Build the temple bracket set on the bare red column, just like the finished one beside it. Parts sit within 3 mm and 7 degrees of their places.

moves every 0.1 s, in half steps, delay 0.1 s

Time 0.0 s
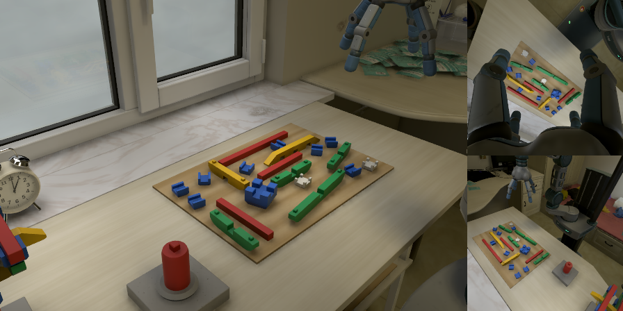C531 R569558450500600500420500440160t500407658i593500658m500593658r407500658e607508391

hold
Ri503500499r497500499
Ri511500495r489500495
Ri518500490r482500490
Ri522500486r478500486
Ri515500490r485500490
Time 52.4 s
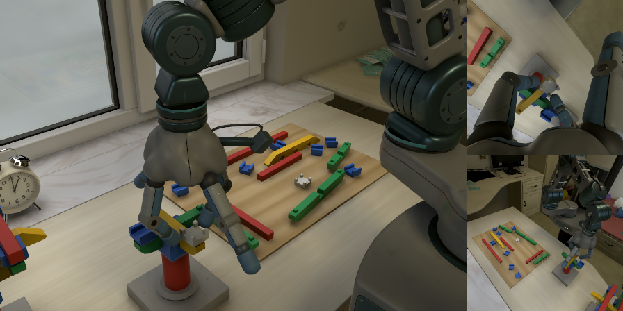C531 R484594369501600499426500432035t500473658i623500639m500527657r377500639e544496392

R516450525500498500500i501500499
R529450546
R545466568
R553488582501498498500
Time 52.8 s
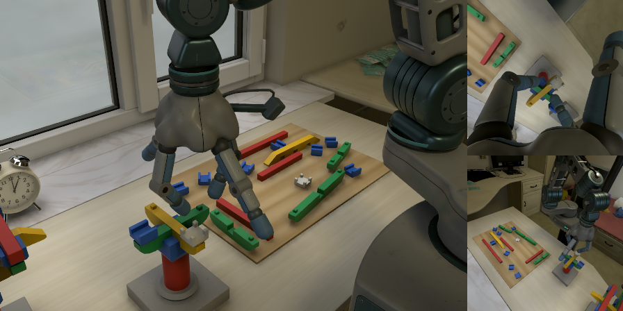C531 R490584378500600499427500432035t500473658i624500638m500527657r376500639e555492398

R556510585500496500500
R554526584500496500500
R551538581
R550546580503496499500
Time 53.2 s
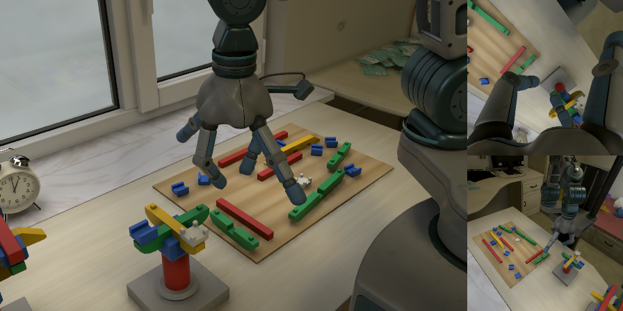C531 R502589396500600499429499430035t500473658i624500638m500527657r376500639e566491403

R551548578
R551546578502496501500
R551546578500494500500
R551546578500494500500
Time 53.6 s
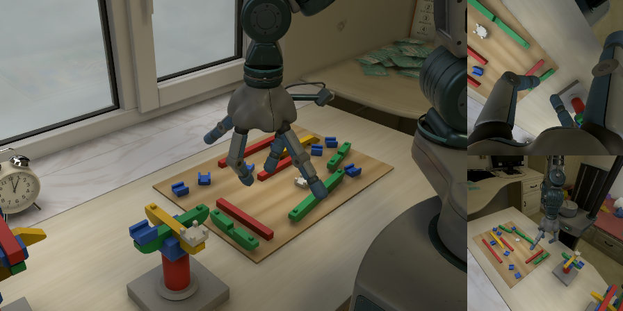C531 R513599413501600499432500427035t500473658i624500638m500527657r376500639e571491407

R551546578502496501500
R551546578502496501500
R551546578
R550548580500498500500e504516534
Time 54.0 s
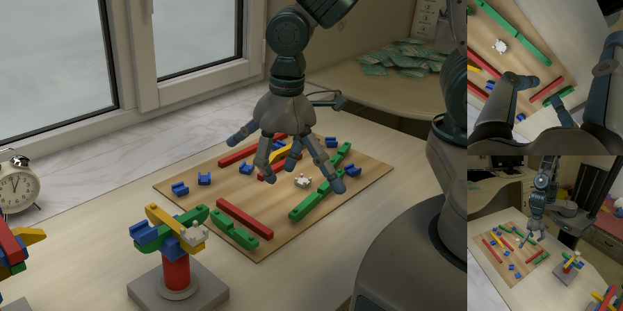C531 R523608427500600499434500425035t500473658i624500638m500527657r376500639e572492411

R552548579502496501500e505520537
R551544578e504520539
R546542573e503522540
R541540566
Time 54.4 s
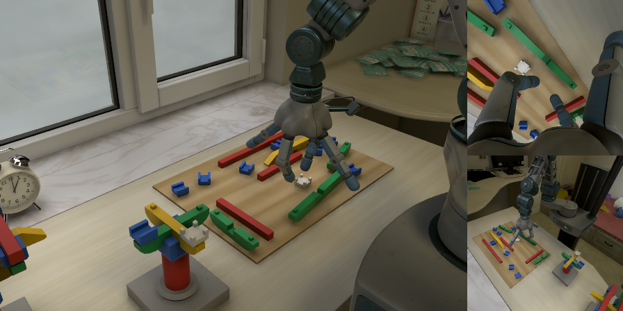C531 R535619446500600499436499423035t500473658i624500638m500527657r376500639e573498421

R535536553500498500500
R522530535
R509524516
R503514506
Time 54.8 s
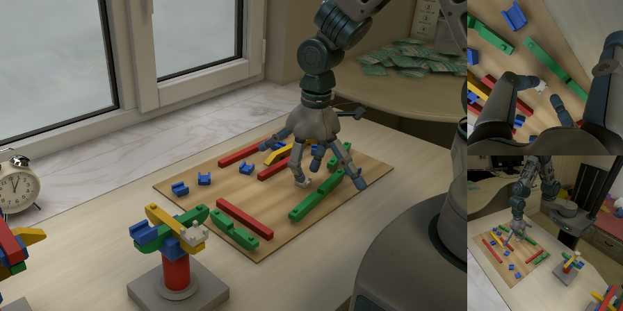C531 R540626454500600499436499423035t500473658i624500638m500527657r376500639e572502428

R502506501
hold
hold
hold
hold
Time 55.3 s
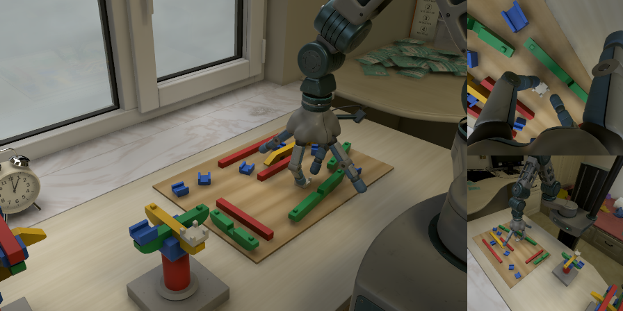C531 R541627454500600499436499423035t500473658i624500638m500527657r376500639e572502428

R500506500
R499512502
R499520502
R500524500t500506499m500495500
R500518500
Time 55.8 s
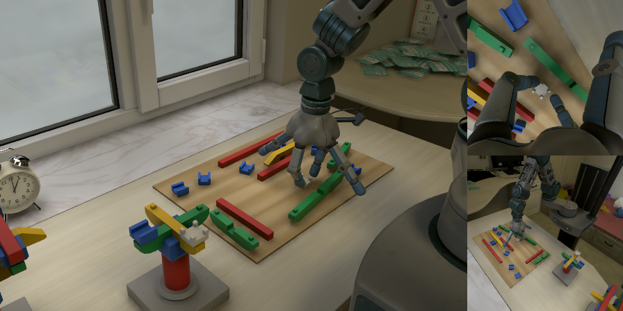C531 R541630455500600499436499423035t500473658i624500638m500527657r376500639e570504430

R500510500t500505500
R500504500t500504500m500495500
R500502500t500501500m500497499
Rt500501499i498500502m500496498r502500502
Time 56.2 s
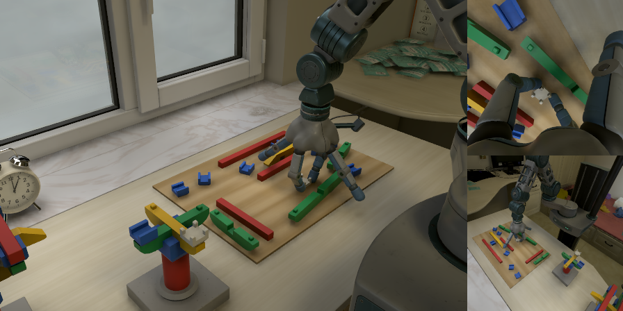C531 R541632455500600499436499423025t500478658i624500638m500523658r376500639e569505431

Ri496500503r503500503
R500498500i496500504r504500504
R500488500i496500503m500498499
R497474496t500502499i494500504
R480458478500502500500
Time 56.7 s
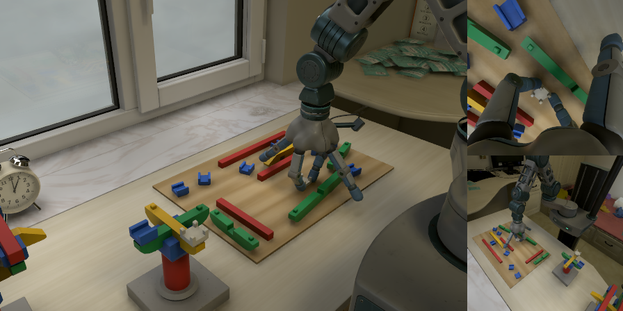C531 R540630455500600499436499423025t500478657i619500642m500522657r380500642e570503429

R461446458i496500503m500497499r501500501
R443444441
R436446433
R434448429500502500500
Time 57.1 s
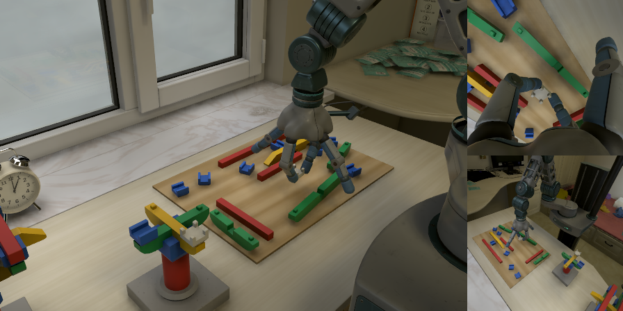C531 R531619445500600500436500424025t500478657i614500646m500522657r381500643e570497420

R432446428
R431446430
R433448431498502499500
R433448431
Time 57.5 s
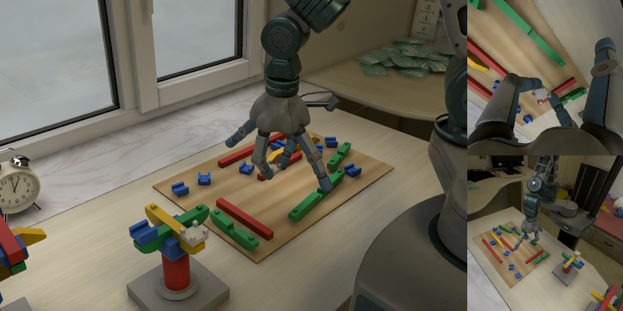C531 R517607430500600500434500424025t500478657i614500646m500522657r381500643e567494412

R432446428500502500500
R432446428499502502500
R434448429499502502500
R433448431500502500500
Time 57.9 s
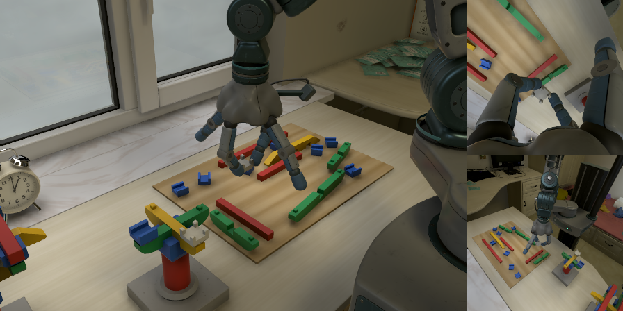C531 R502596415499600500433500426025t500478657i614500646m500522657r381500643e563492407

R431448430500502500500
R430454427498502499500
R429464426497502501500e447514480
R427484425499502502500
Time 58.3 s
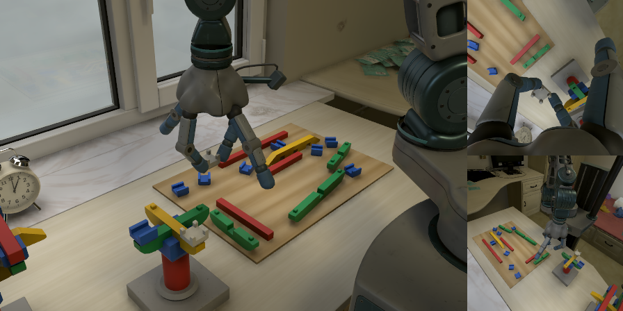C531 R489586401499600500432500427025t500478657i614500646m500522657r381500643e556493403

R430504427
R442520440
R458530456
R477528476
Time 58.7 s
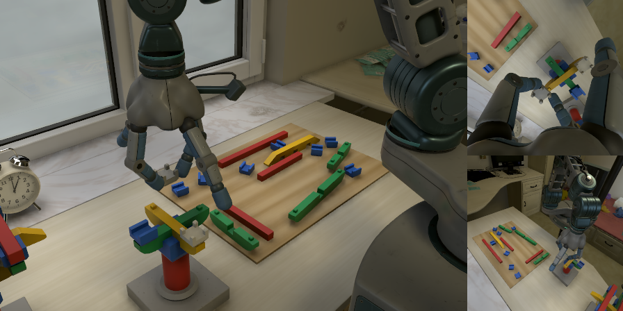C531 R473587385499600500431500427025t500478657i614500646m500522657r381500643e540497397

R490522490
R496512498
hold
R500500500
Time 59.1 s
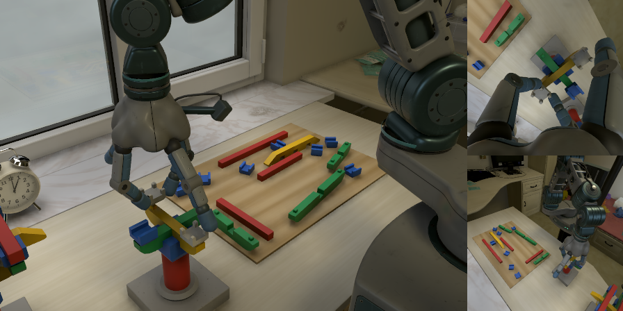C531 R471591383499600500431499427025t500478657i614500646m500522657r381500643e538498396

hold
hold
R500504500500502500500
R500508500
R500512500
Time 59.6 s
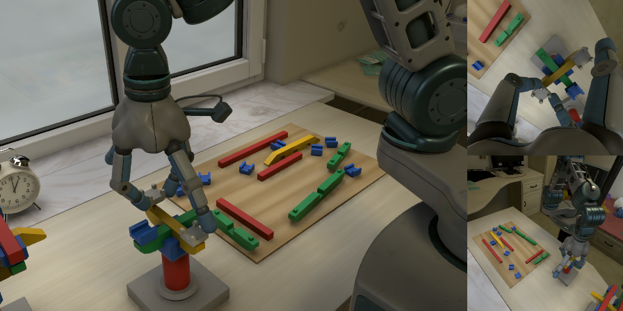C531 R471592383499600500431499428025t500478657i614500646m500522657r381500643e537499396

R500514500
R502514501
R500510500
hold
